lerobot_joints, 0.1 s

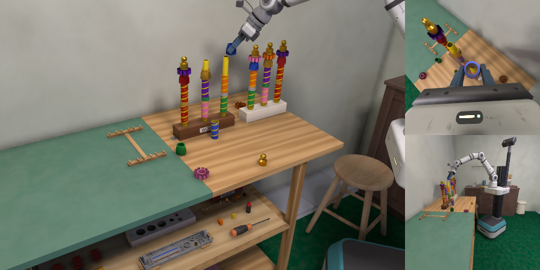R joints 17 34 80 24 33 142, 778 -170 1123, 61 5 -79, 7 -100 0, 37. Torso joints 531. Base. Camera 498 1214 1547, 24 -83 -50, -96 -28 1
{"j1.pos": 17.2, "j2.pos": 34.1, "j3.pos": 79.7, "j4.pos": 24.4, "j5.pos": 32.8, "j6.pos": 141.9, "grip.pos": 34, "t1.pos": 531.3, "forward.pos": 0.0, "left.pos": 0.0, "turn_left.pos": 0.0}

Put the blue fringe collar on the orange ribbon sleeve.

{"j1.pos": 16.6, "j2.pos": 36.5, "j3.pos": 75.9, "j4.pos": 23.2, "j5.pos": 33.7, "j6.pos": 143.8, "grip.pos": 25, "t1.pos": 531.3, "forward.pos": 0.1, "left.pos": 0.0, "turn_left.pos": 0.0}
